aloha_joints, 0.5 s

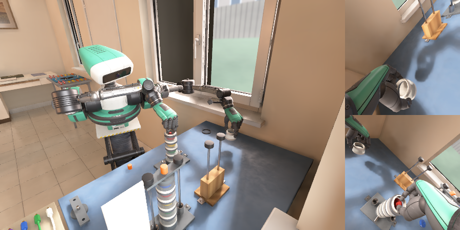R joints 127 -1 -89 87 77 -73 63, 487 205 191, 1 0 -100, 86 50 0, 4, tips 15 33 124, 16 60 125, 7 45 62, -10 43 56, -22 42 51. L joints 116 102 -94 97 92 -58 -6, 490 557 90, 0 0 -100, -100 0 0, 34, tips 15 -13 124, 15 -80 125, 6 -44 67, -9 -40 59, -21 -40 54. Torso joints 125. Base. Camera 1146 -37 583, -85 33 -41, 38 92 -5
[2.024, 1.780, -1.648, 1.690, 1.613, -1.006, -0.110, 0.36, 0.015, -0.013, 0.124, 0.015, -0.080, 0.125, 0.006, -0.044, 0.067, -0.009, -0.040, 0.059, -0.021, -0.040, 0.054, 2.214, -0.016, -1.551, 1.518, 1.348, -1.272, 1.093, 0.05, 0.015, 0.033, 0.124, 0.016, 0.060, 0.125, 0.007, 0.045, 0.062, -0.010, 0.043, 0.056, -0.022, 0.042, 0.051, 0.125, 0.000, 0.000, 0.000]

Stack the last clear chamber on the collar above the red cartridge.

[2.061, 1.737, -1.512, 2.015, 1.525, -1.177, 0.222, 0.21, 0.016, -0.023, 0.123, 0.016, -0.069, 0.124, 0.006, -0.045, 0.063, -0.010, -0.042, 0.056, -0.021, -0.041, 0.051, 2.211, 0.053, -1.524, 1.513, 1.371, -1.283, 1.011, 0.12, 0.015, 0.028, 0.125, 0.015, 0.066, 0.125, 0.007, 0.044, 0.068, -0.010, 0.041, 0.060, -0.022, 0.040, 0.055, 0.125, 0.000, 0.000, 0.000]
